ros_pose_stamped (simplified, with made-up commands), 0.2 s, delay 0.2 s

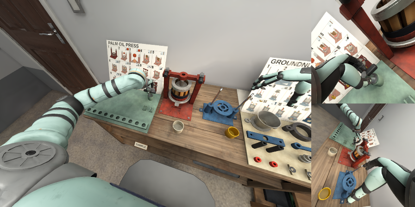R 466 -254 293, -1 0 -100, 50 87 0, 81, tips 13 -10 103, 18 89 104, 3 90 105. L 549 213 90, 0 0 -100, -100 0 0, 22, tips 13 -23 103, 18 -58 105, 4 -59 105. Base. Head 18 46. Camera 150 24 569, 54 21 -82, 30 -95 -5
right_pose: {position: {x: 0.4663, y: -0.2540, z: 0.2933}, orientation: {x: -0.260, y: -0.966, z: 0.000, w: 0.003}}
right_gripper: {position: 0.0806}
right_thumb: {thumb_x: 0.0127, thumb_y: -0.0104, thumb_z: 0.1033}
right_index: {index_x: 0.0178, index_y: 0.0890, index_z: 0.1043}
right_middle: {middle_x: 0.0034, middle_y: 0.0896, middle_z: 0.1053}
left_pose: {position: {x: 0.5486, y: 0.2134, z: 0.0896}, orientation: {x: -0.706, y: 0.708, z: -0.001, w: 0.000}}
left_gripper: {position: 0.0223}
left_thumb: {thumb_x: 0.0132, thumb_y: -0.0235, thumb_z: 0.1034}
left_index: {index_x: 0.0177, index_y: -0.0576, index_z: 0.1045}
left_middle: {middle_x: 0.0035, middle_y: -0.0591, middle_z: 0.1048}
base: {forward: 0.0000, left: 0.0000, turn_left: 0.000}
head: {pan: 0.313, tilt: 0.802}

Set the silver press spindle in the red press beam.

right_pose: {position: {x: 0.4661, y: -0.2539, z: 0.2934}, orientation: {x: -0.260, y: -0.966, z: 0.000, w: 0.003}}
right_thumb: {thumb_x: 0.0126, thumb_y: -0.0103, thumb_z: 0.1033}
left_pose: {position: {x: 0.5482, y: 0.2136, z: 0.0897}, orientation: {x: -0.706, y: 0.708, z: -0.001, w: 0.000}}
left_gripper: {position: 0.0194}
left_thumb: {thumb_x: 0.0128, thumb_y: -0.0245, thumb_z: 0.1044}
left_index: {index_x: 0.0178, index_y: -0.0536, index_z: 0.1055}
left_middle: {middle_x: 0.0035, middle_y: -0.0542, middle_z: 0.1057}
head: {pan: 0.311, tilt: 0.802}
